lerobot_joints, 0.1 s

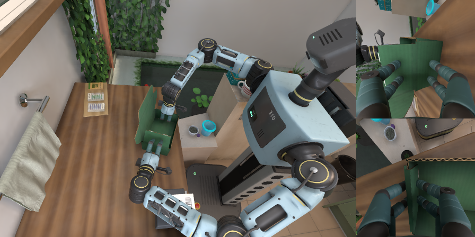R joints 87 42 -104 103 81 -84 -15, 451 -191 37, -3 -17 -99, 22 96 -17, 2, tips 19 -12 129, 19 6 126, -19 7 127, -19 -11 129. L joints 51 33 -61 70 127 -70 -89, 499 32 76, -19 -91 -38, 8 37 -93, 54, tips 19 34 131, 19 -36 131, -19 -33 131, -19 34 131. Torso joints 688. Base. Camera 521 400 743, -14 -63 -76, -98 1 18
{"right_j1.pos": 86.8, "right_j2.pos": 41.8, "right_j3.pos": -103.8, "right_j4.pos": 102.6, "right_j5.pos": 81.0, "right_j6.pos": -84.4, "right_j7.pos": -14.9, "right_grip.pos": 2, "right_thumb_x.pos": 18.6, "right_thumb_y.pos": -12.0, "right_thumb_z.pos": 128.5, "right_index_x.pos": 18.6, "right_index_y.pos": 6.5, "right_index_z.pos": 126.3, "right_middle_x.pos": -18.6, "right_middle_y.pos": 7.1, "right_middle_z.pos": 126.6, "right_ring_x.pos": -18.6, "right_ring_y.pos": -11.2, "right_ring_z.pos": 128.8, "left_j1.pos": 50.6, "left_j2.pos": 32.7, "left_j3.pos": -61.1, "left_j4.pos": 69.7, "left_j5.pos": 126.7, "left_j6.pos": -70.1, "left_j7.pos": -89.5, "left_grip.pos": 49, "left_thumb_x.pos": 19.0, "left_thumb_y.pos": 34.1, "left_thumb_z.pos": 130.9, "left_index_x.pos": 18.6, "left_index_y.pos": -36.2, "left_index_z.pos": 130.7, "left_middle_x.pos": -18.6, "left_middle_y.pos": -33.3, "left_middle_z.pos": 131.0, "left_ring_x.pos": -18.6, "left_ring_y.pos": 33.7, "left_ring_z.pos": 131.2, "t1.pos": 687.7, "forward.pos": 0.0, "left.pos": 0.0, "turn_left.pos": 0.0}

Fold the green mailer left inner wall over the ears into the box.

{"right_j1.pos": 86.8, "right_j2.pos": 41.6, "right_j3.pos": -103.9, "right_j4.pos": 102.4, "right_j5.pos": 80.9, "right_j6.pos": -84.6, "right_j7.pos": -14.8, "right_grip.pos": 0, "right_thumb_x.pos": 18.7, "right_thumb_y.pos": 13.0, "right_thumb_z.pos": 113.4, "right_index_x.pos": 19.6, "right_index_y.pos": -21.1, "right_index_z.pos": 108.8, "right_middle_x.pos": -17.6, "right_middle_y.pos": -20.9, "right_middle_z.pos": 108.6, "right_ring_x.pos": -17.6, "right_ring_y.pos": 28.8, "right_ring_z.pos": 90.4, "left_j1.pos": 55.8, "left_j2.pos": 32.9, "left_j3.pos": -66.7, "left_j4.pos": 76.2, "left_j5.pos": 117.3, "left_j6.pos": -65.5, "left_j7.pos": -78.0, "left_grip.pos": 47, "left_thumb_x.pos": 19.0, "left_thumb_y.pos": 34.5, "left_thumb_z.pos": 131.0, "left_index_x.pos": 18.6, "left_index_y.pos": -34.3, "left_index_z.pos": 130.7, "left_middle_x.pos": -18.6, "left_middle_y.pos": -33.6, "left_middle_z.pos": 131.1, "left_ring_x.pos": -18.6, "left_ring_y.pos": 32.7, "left_ring_z.pos": 131.2, "t1.pos": 687.6, "forward.pos": 0.0, "left.pos": 0.0, "turn_left.pos": 0.0}
